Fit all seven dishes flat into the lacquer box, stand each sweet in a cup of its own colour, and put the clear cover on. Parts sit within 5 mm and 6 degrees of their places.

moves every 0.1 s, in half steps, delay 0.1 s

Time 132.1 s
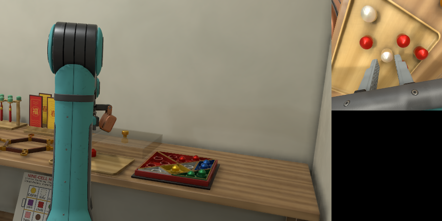C510 R432605602500600500457500590031

hold
R501502498
R501506498
R501516498
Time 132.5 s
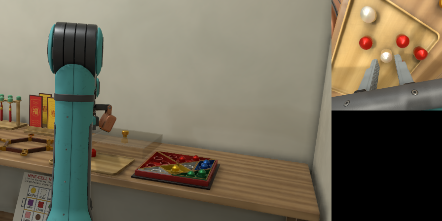C510 R431605602500600500457500590031

R501522498
R502524496
R502518496
hold
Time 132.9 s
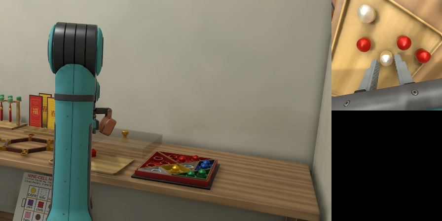C510 R431608602500600500457500590031

R501502498
hold
R499498497500500500497
R499498497500500500496
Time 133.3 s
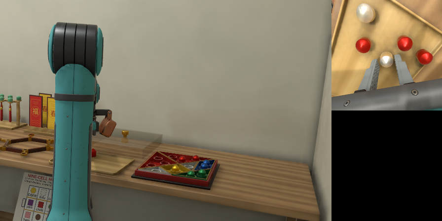C510 R432609602500600500457500590031

hold
R501498498500500500497
hold
R501498498500500500497
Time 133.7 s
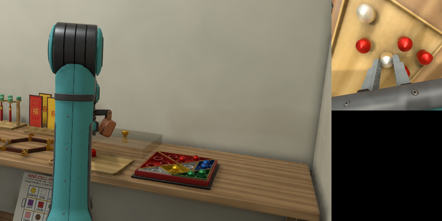C510 R431609602500600500457500590025

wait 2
R501490498
R501476498
R506456496
R519440493
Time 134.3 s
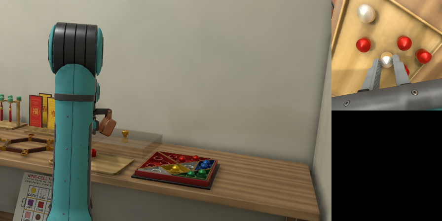C510 R432608602500600500457500590024

R543440489
R574456484
R604476481
R627492476
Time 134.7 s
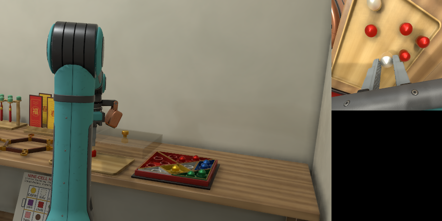C510 R439599601500600500457500590024

R636496474
R642498472501500498500
R643498473
R643498473
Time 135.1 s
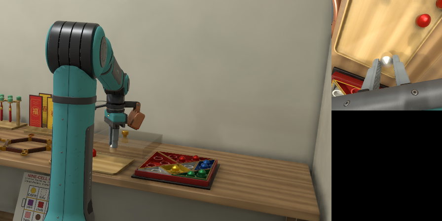C510 R458599597499600500457500590024

R643498473
R643498473
R643498473
R645498474
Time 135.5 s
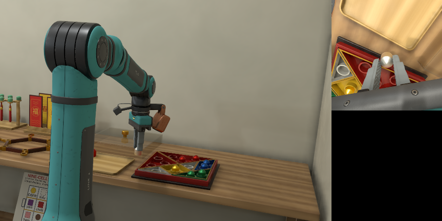C510 R485599593499600500457499590024

R645498474
R645498474
R641500474
R634504475
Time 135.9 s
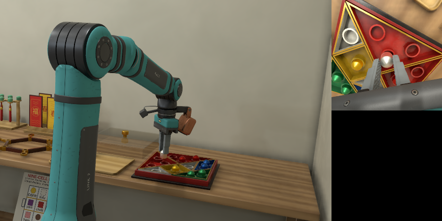C510 R505599589499600500457499590024

R615512477
R587522484
R556524489
R527516495
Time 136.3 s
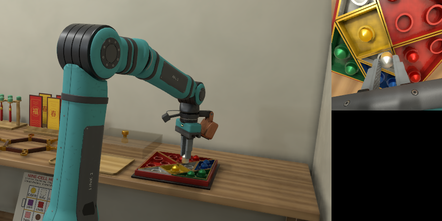C510 R527602585499600500457499590024

hold
R501500498
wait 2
R498500499
R498502499
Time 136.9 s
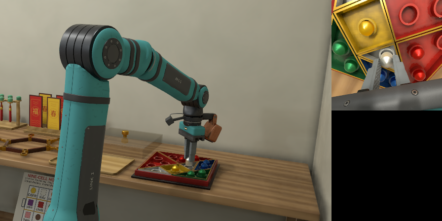C510 R529603585500600500457500590024

R498506499
R498508499
R498510499
R498510499
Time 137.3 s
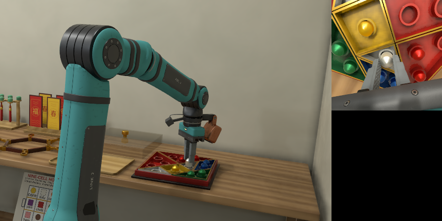C510 R529604585500600500457500590024

R499510497
R499512497
R499510497
R498508499
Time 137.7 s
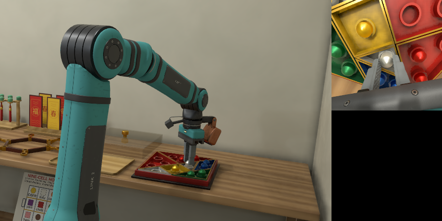C510 R529606585500600500457500590024

R500504500
hold
hold
R499500497500500500507
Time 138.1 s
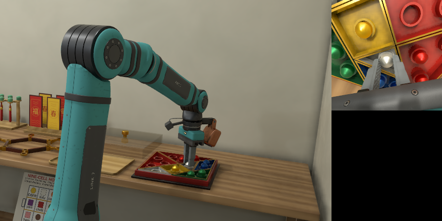C510 R529608585500600500457500590024

hold
hold
hold
R500490500
R500476500
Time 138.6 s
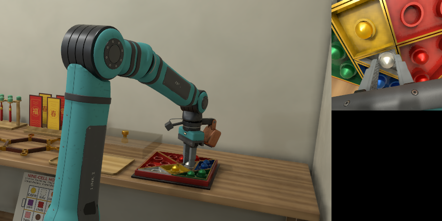C510 R529608585500600500457500590031

R493460501
R479450503
R453454511
R421468522
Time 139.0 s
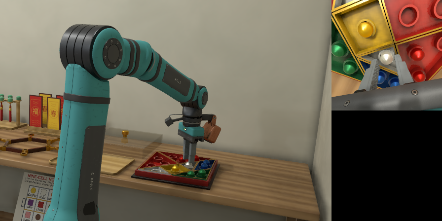C510 R528603585500600500457500590031

R390484532
R364494540
R351498542
R346498544
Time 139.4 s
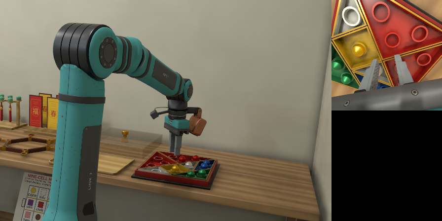C510 R512599590500600500457500590031

R346500544
R346502544
R347506543
R344508544
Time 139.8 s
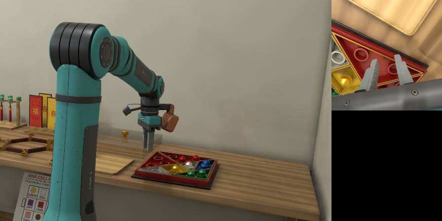C510 R487599598501600500457501590031

R344512543
R344514544
R349516543
R357514541
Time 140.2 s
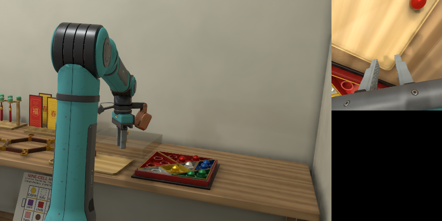C510 R462601605501600500457501590031

R377514535
R408510525
R442506515
R472500507
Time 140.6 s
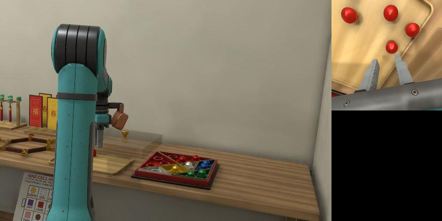C510 R440604611501600500457501590031

R490498502
hold
hold
hold
hold
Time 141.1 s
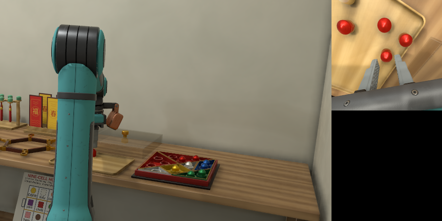C510 R437604613500600500457500590031

hold
R502496496
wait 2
R502502496
R502508496
R502518496
R502524496
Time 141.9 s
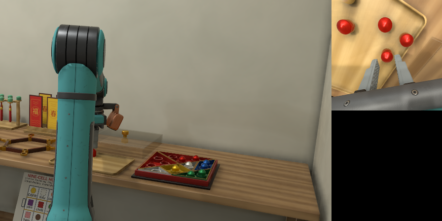C510 R437605612500600500457500590031

R501522498
R501516498500500500497
R499508497500500500496
R499504497500500500497
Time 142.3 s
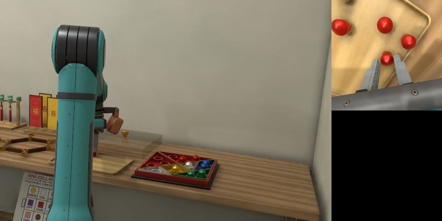C510 R437609612500600500457500590027

hold
R501498498500500500497
hold
R501494498
R501480498
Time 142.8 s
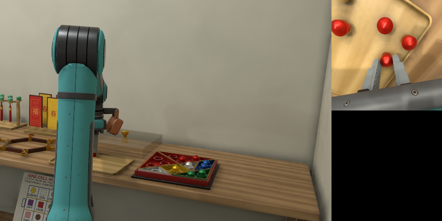C510 R437610612500600500457500590024

R504462497
R515436496
R535418497
R572426499
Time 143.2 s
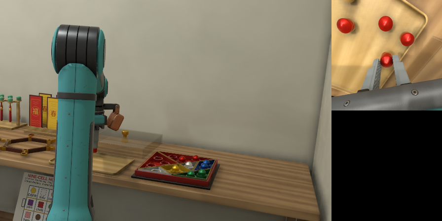C510 R438603612500600500457500590024

R605450499
R636476498
R653490499
R663496498
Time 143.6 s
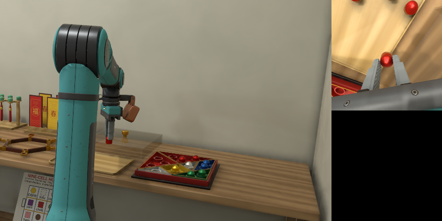C510 R455595612500600500457500590024

R665498498
R665498498
R665498498501500498500
R665504497
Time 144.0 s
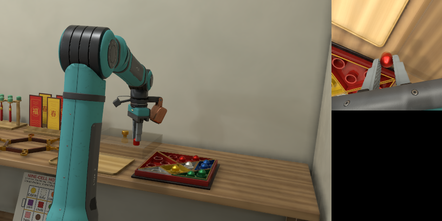C510 R482595613499600500457500590024

R661514497
R642528499
R615538499
R576538498
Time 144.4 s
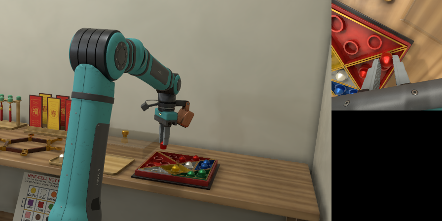C510 R507598612499600500457500590024

R543530498
R517516497
hold
hold
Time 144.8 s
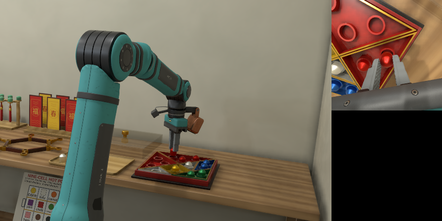C510 R515603612500600500457500590024

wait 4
R498498499
hold
hold
hold
R498502499
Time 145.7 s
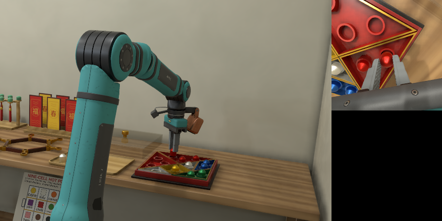C510 R515603613500600500457500590024

R498506499
R498510499
R501510498
R501510498
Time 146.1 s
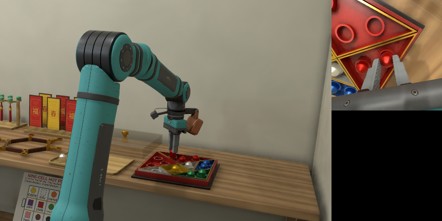C510 R515605613500600500457500590024

R501510498
R499510497
R499510497
R499508497
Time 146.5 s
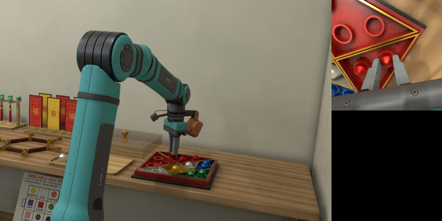C510 R515607613500600500457500590024

hold
hold
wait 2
R501500498500500500507
hold
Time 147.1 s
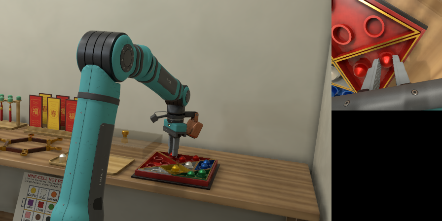C510 R515608613500600500457500590024

hold
hold
R499494497
R499480497
R496464498
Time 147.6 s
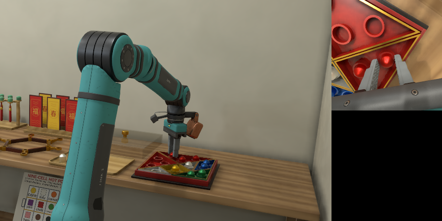C510 R515608613500600500457500590031

R486454496
R469454490
R436466481
R405482473
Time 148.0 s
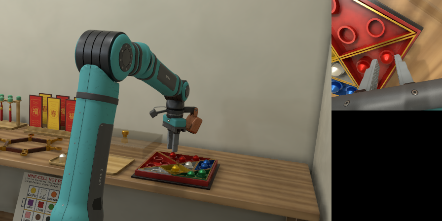C510 R513602612500600500457500590031

R377496466
R362502464
R356504463
R354506462
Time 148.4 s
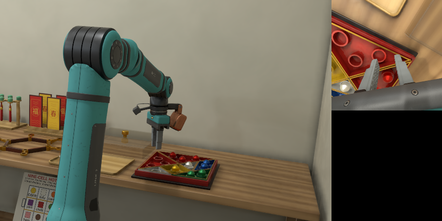C510 R498600608501600500457500590031

R352508461
R352506461
R352506461
R352506461
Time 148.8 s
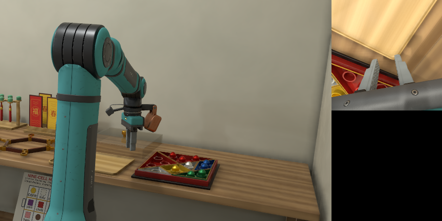C510 R471602602501600500457500590031

R352506461
R353506459
R359506462
R370506465
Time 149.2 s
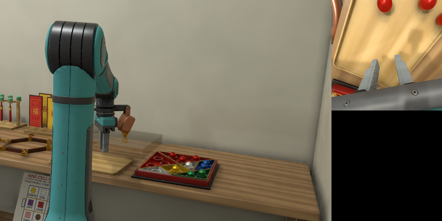C510 R447603595501600500457500590031

R400504473
R430500480
R463500489
R483498494
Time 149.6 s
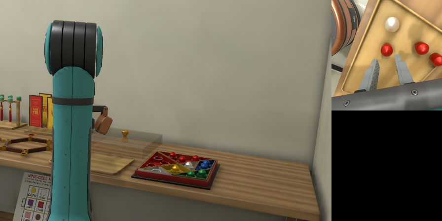C510 R429604591501600500457500590031

hold
hold
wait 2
R501502498
R501508498
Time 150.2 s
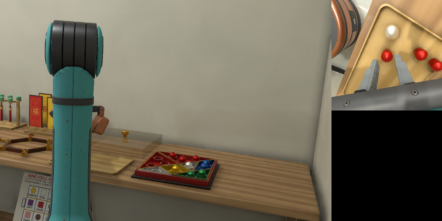C510 R426604590500600500457500590031

R501518498
R501524498
R501524498
R501516498
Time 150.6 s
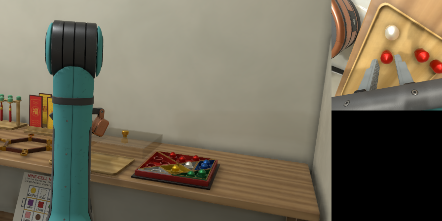C510 R426607590500600500457500590031

R501508498
hold
hold
R499498497502500501497
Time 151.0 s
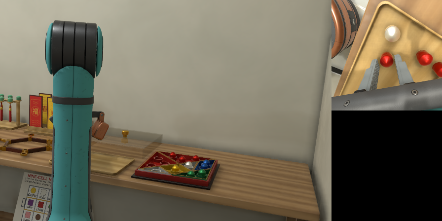C510 R426610590500600500457500590031

R499498497502500501496
R499498497500500500497
hold
R501498498500500500497
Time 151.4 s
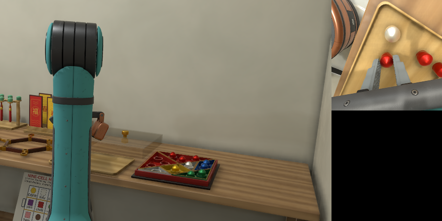C510 R426610590500600500457500590025

hold
R501496498
R501488498
R501478498
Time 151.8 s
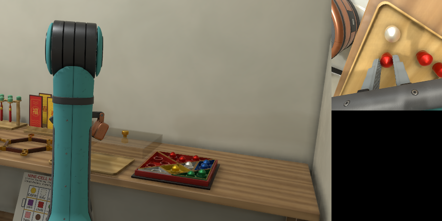C510 R426610590500600500457500590024

R504460497
R511448496
R532446498
R561454498
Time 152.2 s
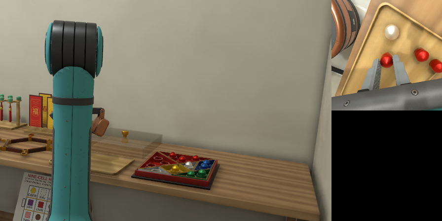C510 R427605590500600500457500590024

R596470499
R620484499
R636494498
R642498499
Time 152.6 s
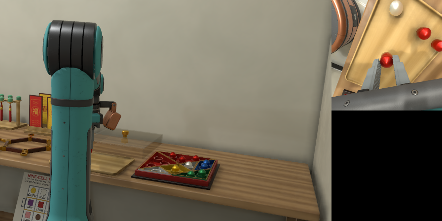C510 R440599590500600500457500590024

R645498498
R647498499
R648498497
R648498497
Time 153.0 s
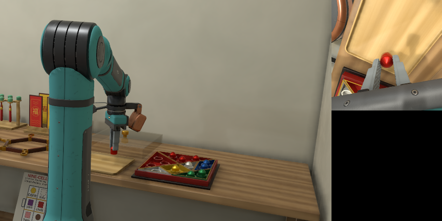C510 R463599591499600500457499590024

R647498499
R645498498
R640502500
R629508499
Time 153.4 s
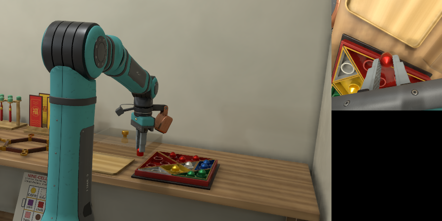C510 R487599591499600500457499590024

R600518499
R570526498
R538522498
hold
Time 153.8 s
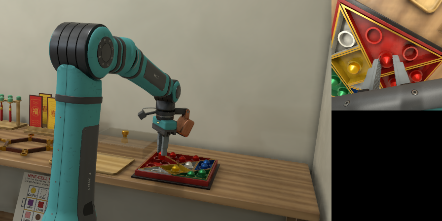C510 R505602591499600500457499590024

hold
hold
hold
R498500499
R498502499
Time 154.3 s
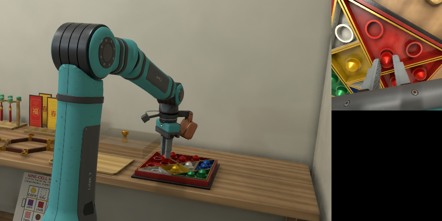C510 R507603591500600500457500590024

R498506499
R499508497
R499510497
R499512497
